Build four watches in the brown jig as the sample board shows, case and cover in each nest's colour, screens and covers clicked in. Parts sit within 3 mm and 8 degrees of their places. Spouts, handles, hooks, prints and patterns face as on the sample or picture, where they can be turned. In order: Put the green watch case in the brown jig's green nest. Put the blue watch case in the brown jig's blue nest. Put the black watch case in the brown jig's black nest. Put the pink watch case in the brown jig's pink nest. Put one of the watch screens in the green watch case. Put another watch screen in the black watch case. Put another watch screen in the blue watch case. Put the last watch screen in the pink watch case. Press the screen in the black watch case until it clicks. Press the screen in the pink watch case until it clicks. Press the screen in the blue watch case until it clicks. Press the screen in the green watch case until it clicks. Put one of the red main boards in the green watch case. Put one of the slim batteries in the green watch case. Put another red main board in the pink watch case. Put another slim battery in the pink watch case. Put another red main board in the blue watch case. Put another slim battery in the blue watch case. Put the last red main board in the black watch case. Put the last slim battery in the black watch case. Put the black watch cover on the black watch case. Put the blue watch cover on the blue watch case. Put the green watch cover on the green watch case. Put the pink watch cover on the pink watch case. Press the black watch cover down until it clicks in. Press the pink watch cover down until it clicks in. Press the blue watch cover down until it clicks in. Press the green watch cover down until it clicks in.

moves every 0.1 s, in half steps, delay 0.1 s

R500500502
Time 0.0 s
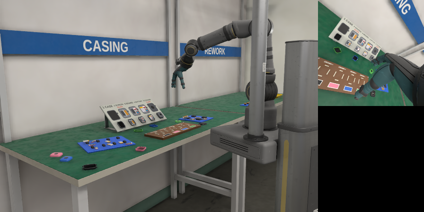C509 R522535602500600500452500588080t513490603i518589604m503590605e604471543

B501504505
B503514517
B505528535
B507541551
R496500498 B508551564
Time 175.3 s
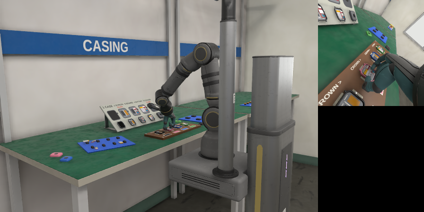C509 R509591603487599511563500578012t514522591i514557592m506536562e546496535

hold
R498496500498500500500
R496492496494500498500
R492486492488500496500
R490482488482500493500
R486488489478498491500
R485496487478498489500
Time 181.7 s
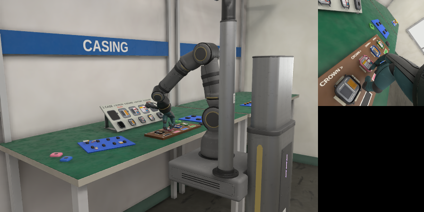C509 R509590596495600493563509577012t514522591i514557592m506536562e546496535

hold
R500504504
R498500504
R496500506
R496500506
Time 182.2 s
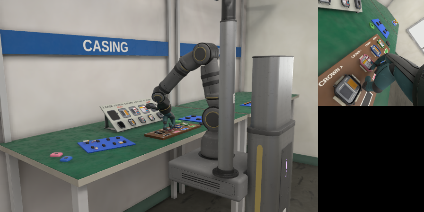C509 R509591596495600493563509577012t514522591i514557592m506536562e546496535

R494500506
hold
R494500504
R494500506
R494498506
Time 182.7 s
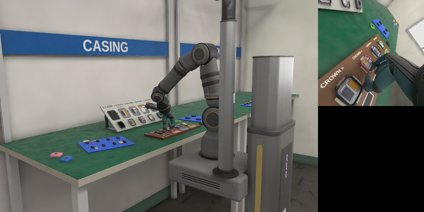C509 R508591596495600493563509577013t514522591i514557592m506536562e545497536

R494496506
R494488506i500500499
R496480504
R496482504
hold
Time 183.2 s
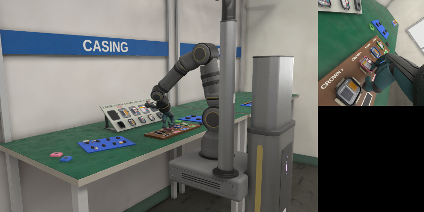C509 R508589597495600493563509577012t514522591i514557591m506536562e545497536

hold
hold
hold
Ri500500501
hold
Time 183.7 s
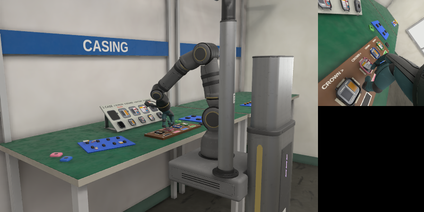C509 R508588597495600493563509577013t514522591i514557591m506536562e546496535

hold
hold
hold
R500502500
R502504500
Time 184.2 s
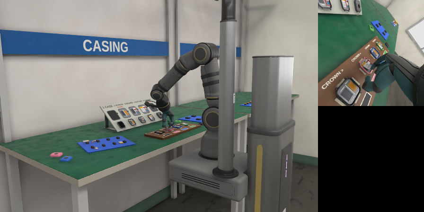C509 R508588597495600493563509577012t514522591i514557592m506536562e546496535

R504506498
R504506498
R504506498
R504508498
R504508498
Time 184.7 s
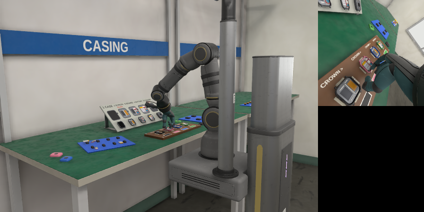C509 R508589596495600493563509577013t514522591i514557592m506536562e546496535

R504508498
R504504498
R504502498
R504498498
R504494498
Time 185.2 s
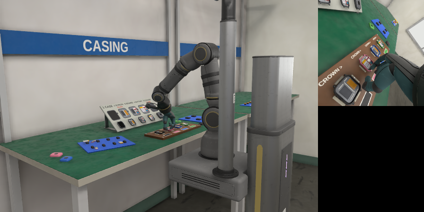C509 R509590596495600493563509577013t514522591i514557592m506536562e546496535

R504488498
R504482498
hold
hold
hold
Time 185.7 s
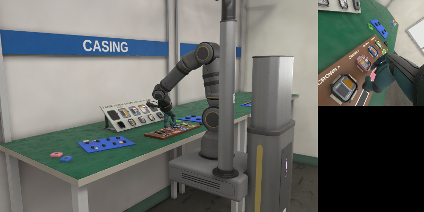C509 R510588595495600493563509577013t514522591i514557592m506536562e548496534

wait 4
R500494502t500495500i499505500
R498488500t500494500
R492478496500498500500t500495500
R479470487502494500500
R459464474502486502500
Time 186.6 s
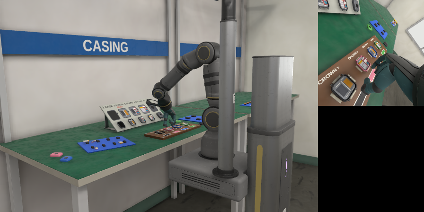C509 R509586595495600493563509577020t514516591i514562592m506536562e549496534

R436462457502478502500
R412464439502468500500
R391468424504460500500
R374476413504456500500
R368486407504454500500
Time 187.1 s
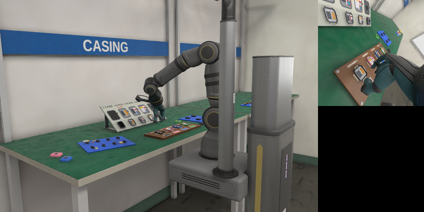C509 R494579584496600495547507588021t514516591i513562592m506536562e550496531

R366494405504452500500
R366500407504452500500
R366502407504452500500
R366504407504452500500e427520487
R366510405504452500500
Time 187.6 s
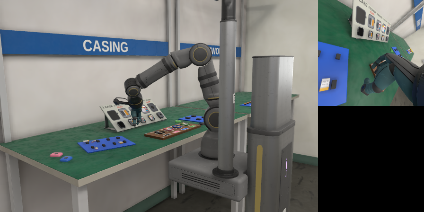C509 R465578562498600497512503599021t514516591i513562592m506536562e537498531

R366518405504450500500
R368528407502452500500
R372536413502454500500
R387540422502460500500
R405538436502464500500
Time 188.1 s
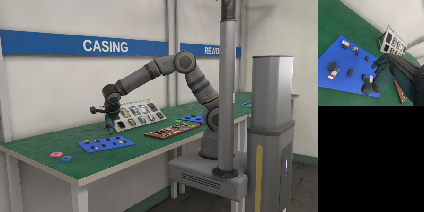C509 R439583543500600499479501598021t514516591i513562592m506536562e519507526

R432530453502474502500
R455522472500482502500
R475512485
hold
hold
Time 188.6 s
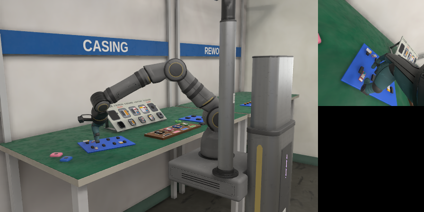C509 R429588536500600500467500594021t514516591i513562592m506536562e512512524

hold
R502498502500500500500
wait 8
R502498504
hold
hold
hold
hold
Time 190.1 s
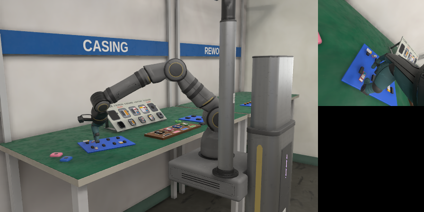C509 R429587536500600500467500594021t514516591i513562592m506536562e513512524

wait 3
R500510500
R502522500
R502532500
R502534500
R502528502
R502520502
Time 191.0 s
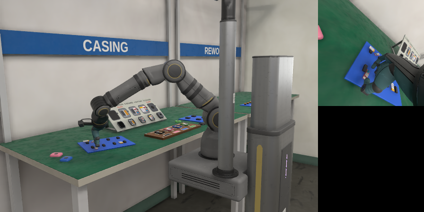C509 R429593536500600500467500594021t514516591i513562592m506536562e511513524

hold
R500506502
hold
R500500502
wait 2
Rt501505500i501495500
hold
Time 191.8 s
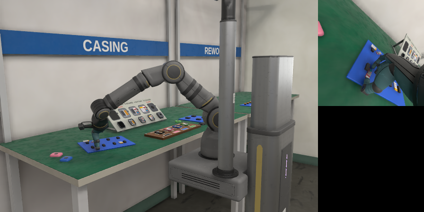C509 R429595536500600500467500594020t514516591i514562592m506536562e511514524

Ri501495500
Rt500503500i500495500
Rt499499499i500498499
Rt499500499m500500498
Rm500500497
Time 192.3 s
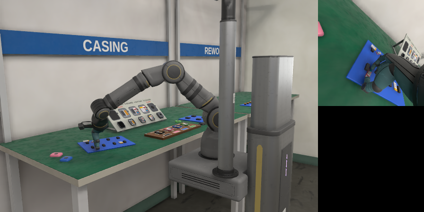C509 R429594536500600500467500594015t514519591i514557592m506536562e511514524

Rt500503499i500497499
Rm500500498
Rm500500498
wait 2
R500492502
R502482504
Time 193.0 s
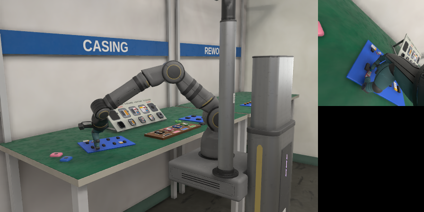C509 R429594536500600500467500594015t514520591i514558592m506536558e511514524

R508464510500506500500
R519450517500514500500
R537440533500528500500
R558436550500544500500
R583438571500564500500
